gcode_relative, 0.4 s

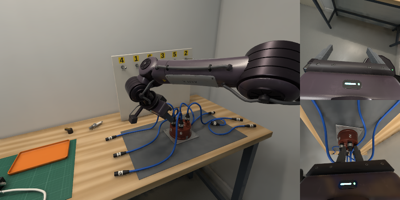R 613 -416 931, -32 -55 -77, 87 -48 -1, 25. L 369 356 981, 61 -30 -73, -50 -86 -7, 110. Camera 463 91 1246, 37 -84 -40, -92 -38 -6

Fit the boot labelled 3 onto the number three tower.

T1 G91 G1 X-1.7 Y5.8 Z44.3 A4.6 B-7.3 C-3.8 S28.9
T2 G91 G1 X0.5 Y0.0 Z-0.2
